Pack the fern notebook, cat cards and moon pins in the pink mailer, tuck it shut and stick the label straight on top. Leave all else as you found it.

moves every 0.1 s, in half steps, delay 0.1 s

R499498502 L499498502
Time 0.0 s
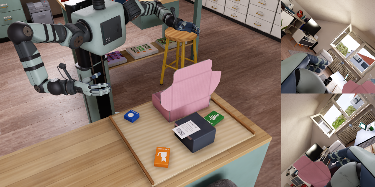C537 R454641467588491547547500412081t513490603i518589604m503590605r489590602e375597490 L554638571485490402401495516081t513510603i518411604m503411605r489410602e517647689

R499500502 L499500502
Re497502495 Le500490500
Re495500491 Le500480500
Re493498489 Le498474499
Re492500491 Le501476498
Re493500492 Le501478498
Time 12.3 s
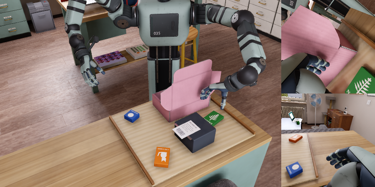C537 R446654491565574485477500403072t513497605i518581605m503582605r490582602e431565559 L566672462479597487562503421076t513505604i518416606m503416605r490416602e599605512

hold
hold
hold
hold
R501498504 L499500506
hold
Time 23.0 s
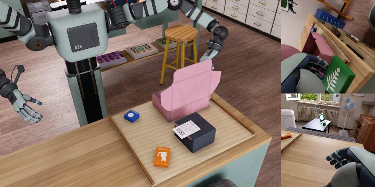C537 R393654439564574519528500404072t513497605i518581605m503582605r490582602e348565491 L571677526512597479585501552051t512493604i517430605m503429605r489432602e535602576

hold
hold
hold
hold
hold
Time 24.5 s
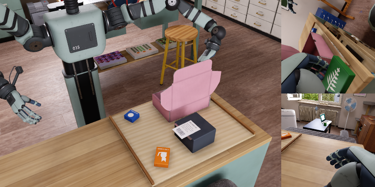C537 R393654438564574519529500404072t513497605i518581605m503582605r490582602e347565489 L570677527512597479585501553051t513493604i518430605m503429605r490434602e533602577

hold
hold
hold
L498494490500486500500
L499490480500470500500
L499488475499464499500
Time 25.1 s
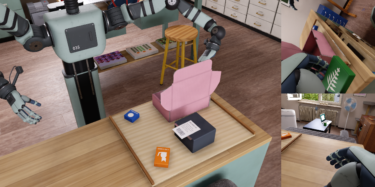C537 R393654438564574519529500404072t513497605i518581605m503582605r490582602e347565489 L570677525513597480581502559051t513493605i518430605m503429605r490434602e532601576

L499488475499464499500
L502488474500464500500
L504488476500464500500
L501490476500464500500
L501490476500464500500
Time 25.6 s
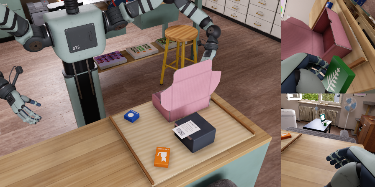C537 R393654438564574519529500404072t513497605i518581605m503582605r490582602e347565489 L571674518519597485556502583051t513493605i518430605m503429605r490434601e529592574

L502488477499464499500
L502488474499464499500
L502488474500464500500
L501490476500464500500
L502488474499464499500
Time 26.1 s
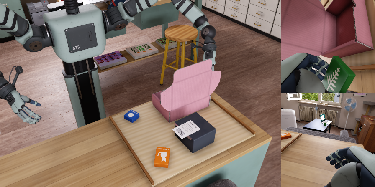C537 R393654438564574519529500404072t513497605i518581605m503582605r490582602e347565489 L572672512523597493525501597051t513493605i518430605m503429605r490434601e525585571

L501488476499466499500
L500492486500480500500
L498496496500494500500
hold
L499500504
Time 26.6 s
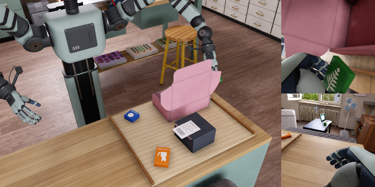C537 R393654437564574519529500404072t513497605i518581605m503582605r490582602e347565489 L573671508524597497506502600051t513493605i518430605m503429605r490434601e522581567

L494500500500498500500
L467498485500484500500
L438496469500472500500
L423496462500466500500
L420498460500466500500
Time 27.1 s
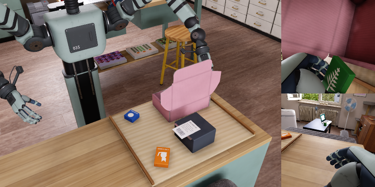C537 R393654438564574519529500404072t513497605i518581605m503582605r490582602e347565489 L565671504524597500492502600051t513493605i518430605m503429605r490434601e518577564

L418498455500468500500e454472453
L417498451500470500500
L417500448500472500500
L418504450500474500500r500500501
L431516457500480500500
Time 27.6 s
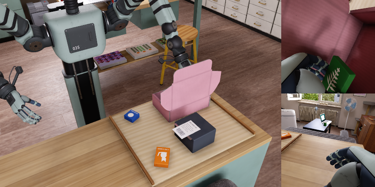C537 R393654437564574519529500404072t513497605i518581605m503582605r490582602e347565489 L543671491523597507464502593051t513493605i518430605m503429605r490434602e504569551

L448530465500486500500
L471546478500492500500
L488558486499496501500
L497560492
L498552496
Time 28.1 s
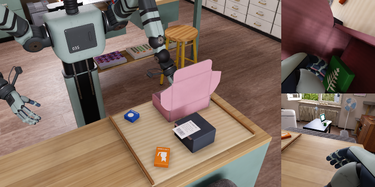C537 R393654437564574519529500404072t513497605i518581605m503582605r490582602e347565489 L533682483522597510455502589051t513493605i518430605m503429605r490434602e497574536

L499538499
L497524500
L499512501
hold
hold
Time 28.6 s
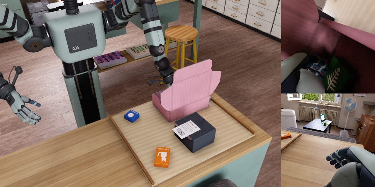C537 R393654437564574519529500404072t513497605i518581605m503582605r490582602e347565489 L533690483523597509456502590051t513493605i518430605m503429605r490434602e499581531

hold
L500500503t500491500i499505500m500503500
L500498503t499500500i499500500m500501500
L500496503t500501500i500499500m500499500r500499500
hold
L500496503t501500500i501499500m500499500r500498500
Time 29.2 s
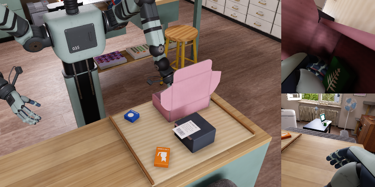C537 R393654437564574519529500404072t513497605i518581605m503582605r490582602e347565489 L533690483523597509456502590054t512495605i517428605m503429606r490434602e499581531

L500494503t500501500i500499500m500499500r500498500
L500486503t500505500i500495500m500495500r500494500
L499474504t500508500i500492500m500492500r500488500
L497452509i500492500m500492500r500487500
L496432510
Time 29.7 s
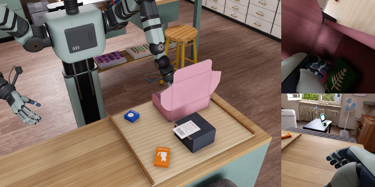C537 R393654437564574519529500404072t513497605i518581605m503582605r490582602e347565489 L533687483522597509455502590063t513499605i518423605m503424606r490427602e499579533

L489424509499498501500t500501500
L476428505496496502500
L452442496492492506500
L432456485486488509500
L420466474481484512500
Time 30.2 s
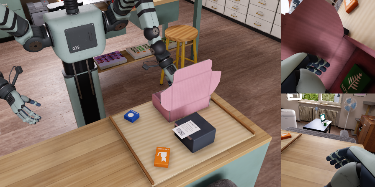C537 R393654438564574519529500404072t513497605i518581605m503582605r490582602e347565489 L527669484520598506453504588072t513503605i518419605m503419606r490418602e491566542

L417472463478482515500
L420476451476480516500
L422480445475480515500
L424482444475480515500
L425482443474480516500
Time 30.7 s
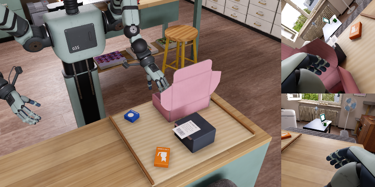C537 R393654437564574519529500404072t513497605i518581605m503582605r490582602e347565489 L506662472508599489438514577072t513503605i518419605m503419606r490418602e479563539

L432482438474480516500
L445484434475480515500
L468488423478482515500
L492494415478482515500
L513504411479484513500
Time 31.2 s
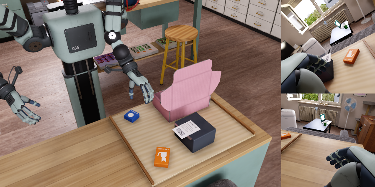C537 R393654437564574519529500404072t513497605i518581605m503582605r490582602e347565489 L489658453499595468423520560072t513503605i518419605m503419606r490418602e469567531

L527512410481484512500
L537520414482486510500
L545528418483486509500
L550534421483488509500
L552536422483488509500
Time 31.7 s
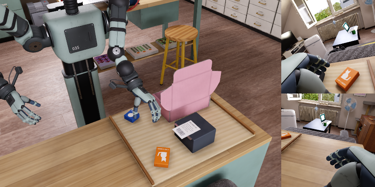C537 R393654437564574519529500404072t513497605i518581605m503582605r490582602e347565489 L496662428495587452413519545072t513503605i518419605m503419606r490418602e473584518

L553536426483488509500
L549534431485488507500
L531522455490492504500
L511506486
L503496503
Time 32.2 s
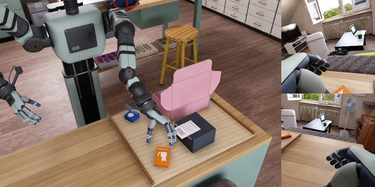C537 R393654437564574519529500404072t513497605i518581605m503582605r490582602e347565489 L508671408494580441407517533072t513503605i518419605m503419606r490418602e476609509

hold
hold
hold
hold
L504500507
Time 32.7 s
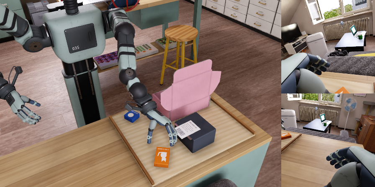C537 R393654437564574519529500404072t513497605i518581605m503582605r490582602e347565489 L508670408494580440407518533072t513503605i518419605m503419606r490418602e476610509

L504500507
hold
hold
hold
L499530499
